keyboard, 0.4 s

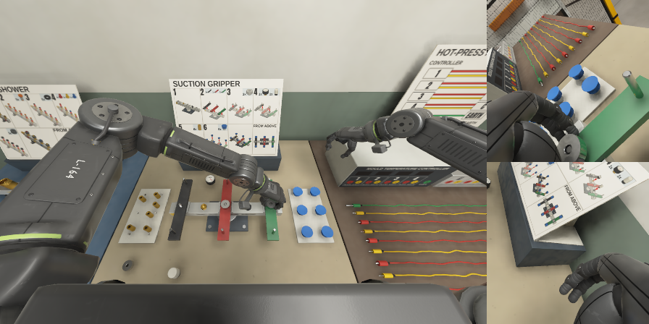R 326 428 380, 0 100 -1, -64 0 76, 40, tips 13 13 105, 20 65 106, 5 65 105, -9 34 55, -18 33 50. L 92 532 224, -2 100 0, -100 -2 7, 23, tips 12 -23 104, 20 -57 105, 5 -59 105, -8 -34 51, -18 -33 46. Base. Head 0 52. Camera 649, 0 79 61, 100 0 0

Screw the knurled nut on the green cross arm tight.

R> a1 L> s1 e41 x15 thumb 0 2 0 middle 0 -1 0 ring 0 0 -2 little 0 -1 -2
